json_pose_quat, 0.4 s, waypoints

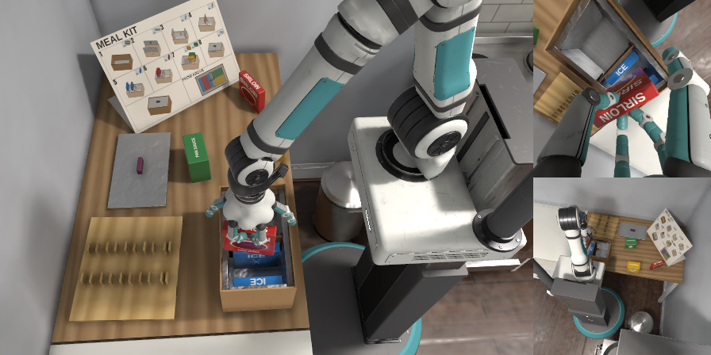R 402 102 257, 0 0 -100, 16 99 0, 24, tips 0 -21 147, 89 -29 145, 11 16 146, -11 16 147, -89 -29 145. Base. Camera 420 544 1112, -6 -56 -83, -100 6 3
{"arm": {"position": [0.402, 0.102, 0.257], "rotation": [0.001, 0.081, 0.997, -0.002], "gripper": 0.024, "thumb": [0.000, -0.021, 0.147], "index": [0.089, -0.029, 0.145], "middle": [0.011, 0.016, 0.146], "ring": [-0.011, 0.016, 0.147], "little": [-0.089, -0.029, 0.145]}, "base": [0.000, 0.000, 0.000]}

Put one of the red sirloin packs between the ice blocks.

{"arm": {"position": [0.385, 0.123, 0.256], "rotation": [0.002, -0.002, 1.000, -0.002], "gripper": 0.009, "thumb": [0.000, -0.007, 0.140], "middle": [0.010, 0.006, 0.141], "ring": [-0.009, 0.003, 0.141], "little": [-0.090, -0.029, 0.145]}}
